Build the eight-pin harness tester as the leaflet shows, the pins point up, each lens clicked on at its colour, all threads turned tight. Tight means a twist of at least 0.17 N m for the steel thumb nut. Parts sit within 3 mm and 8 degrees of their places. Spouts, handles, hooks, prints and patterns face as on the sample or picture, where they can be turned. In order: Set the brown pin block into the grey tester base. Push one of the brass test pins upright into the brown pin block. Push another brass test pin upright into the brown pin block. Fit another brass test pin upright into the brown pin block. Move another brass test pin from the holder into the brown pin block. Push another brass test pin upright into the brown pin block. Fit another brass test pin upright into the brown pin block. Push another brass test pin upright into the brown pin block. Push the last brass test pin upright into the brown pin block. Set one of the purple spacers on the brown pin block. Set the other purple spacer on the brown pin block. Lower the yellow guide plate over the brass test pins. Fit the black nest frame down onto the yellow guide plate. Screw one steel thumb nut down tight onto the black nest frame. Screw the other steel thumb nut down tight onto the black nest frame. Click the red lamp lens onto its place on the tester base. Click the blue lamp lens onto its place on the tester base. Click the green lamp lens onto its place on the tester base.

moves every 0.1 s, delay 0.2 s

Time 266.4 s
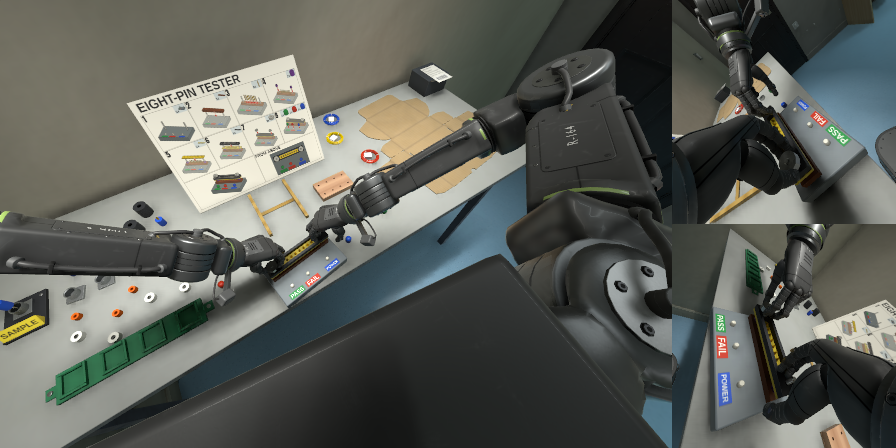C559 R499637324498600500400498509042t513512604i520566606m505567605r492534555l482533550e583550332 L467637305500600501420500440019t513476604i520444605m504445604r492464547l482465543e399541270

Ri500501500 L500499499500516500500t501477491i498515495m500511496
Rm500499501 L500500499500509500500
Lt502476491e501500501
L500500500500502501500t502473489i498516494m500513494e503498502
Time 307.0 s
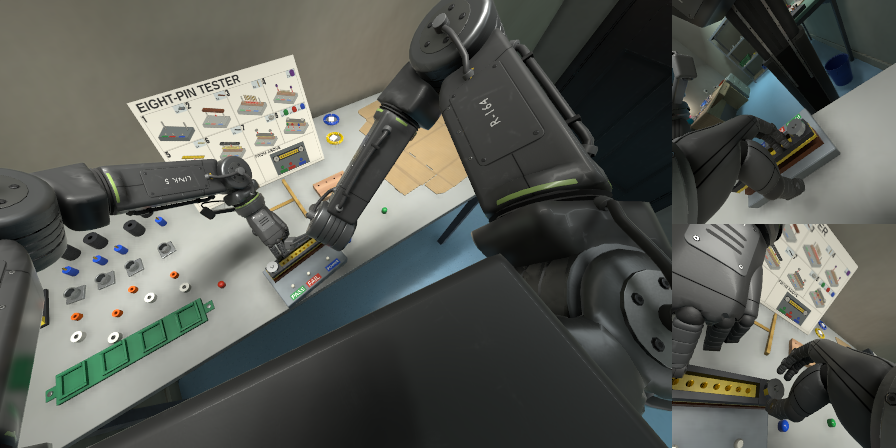C559 R494634328500600500473500596033t513517604i520562605m505562605r492534555l482533549e543538337 L466637317501600499428501570042t513488605i520434605m505433605r492466555l482467550e416555284

R500498500500477500500e532507500
R500498500500477500500l500499500e532506499
R500499500500477500500e531507498
R500500500500477501500e529506497 Li501500500
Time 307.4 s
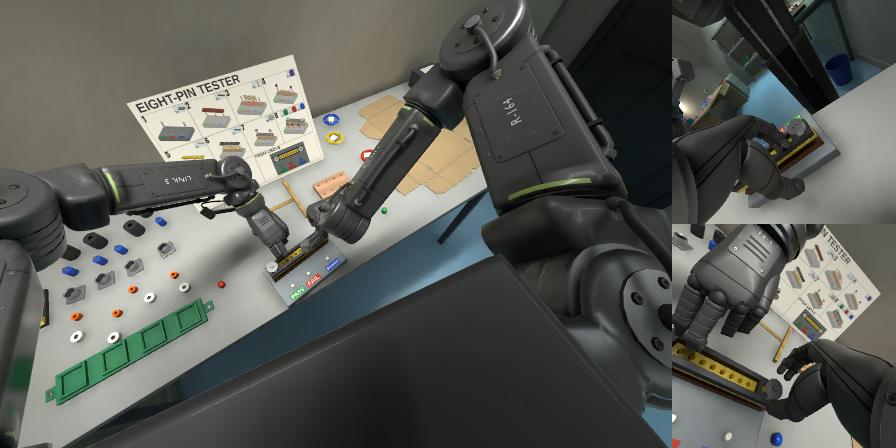C559 R494633328500600500448500585033t513517604i520562605m505562605r492534555l482533550e553539338 L466637317501600499428501570042t513488605i520433605m506433605r492466555l482467550e416555284

R500500500500477501500e527506496 Lm500499502
R500500500500477500500e525505496
R500500500500477500500e522503496
R499501499500477500500e518504496 Lm499499501
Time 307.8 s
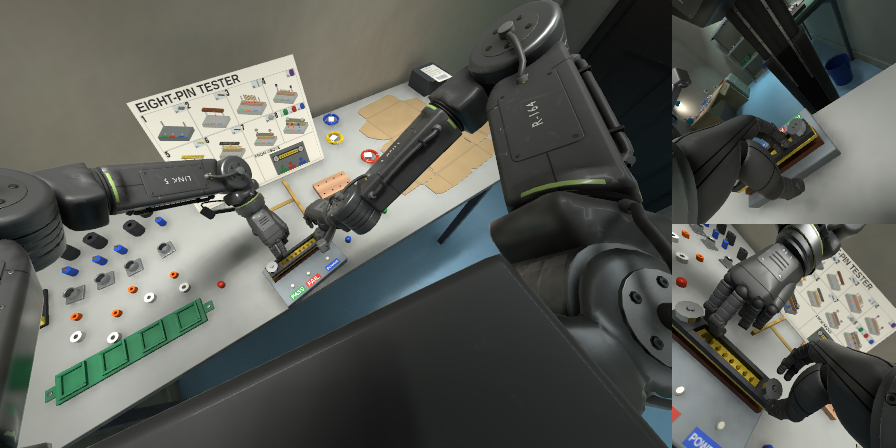C559 R494633328500600500427500568033t513517604i520562605m505562605r492534555l482532550e563541337 L466637317501600500428501570042t513488605i520433605m506433605r492466555l482467550e416555284

R499502499500477500500e516502497
R500502500500478500500e512501497
R500502500500478500500e507498498
R500504500499477500500e503497499
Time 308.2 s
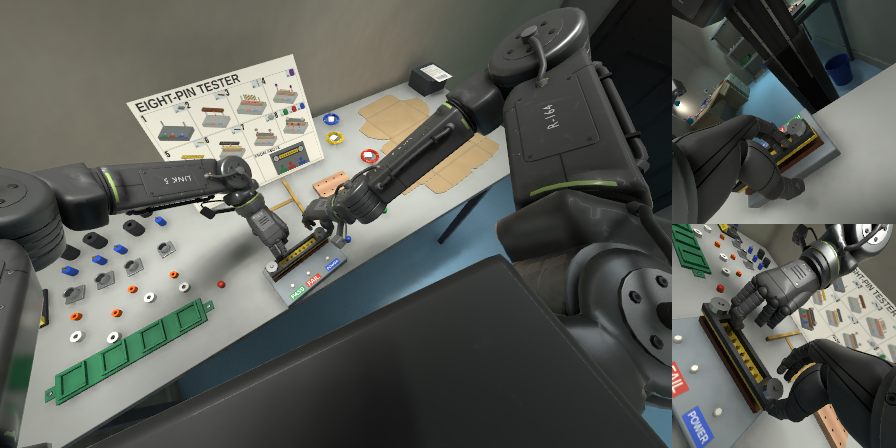C559 R494634328500600501411500545033t513517604i520562605m505562605r492534555l482532550e570542336 L466637317501600499428501570042t513488605i520433605m506433605r492466555l482467550e416555284

R499504499499477500500e498496500 Lm499500502
R499505500500477500500e494495501 Li499500500
R499506499500479500500e489493502
R500505499500485500500e489494502
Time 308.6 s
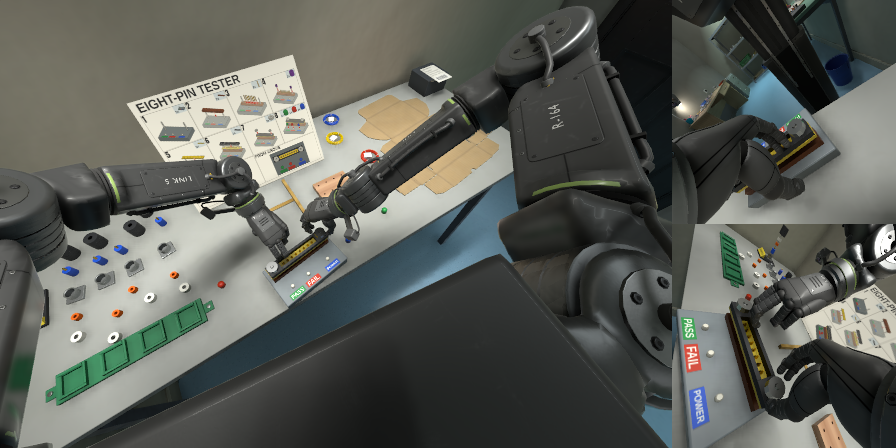C559 R494635328500600500402500520033t513517604i520562605m505562605r492534555l482532550e572542335 L466637317501600499428501570042t513488605i520433605m505433605r492466555l482467550e416555284

Re490494502
hold
hold
R500501499500500500500
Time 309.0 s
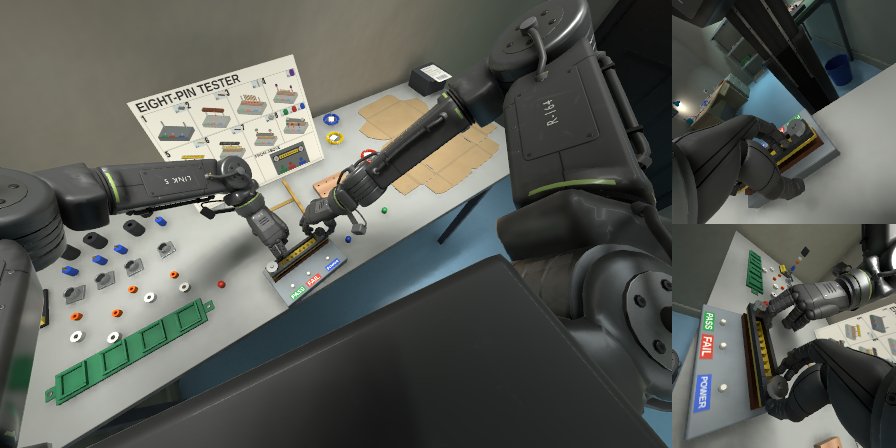C559 R494637328500600500400500503033t513517604i520562605m505562605r492534555l482532550e569540336 L466637317501600499428501570042t513488605i519433605m505433605r492466555l482467550e416555284

Li501500501
R499500500
hold
Li501499500
hold
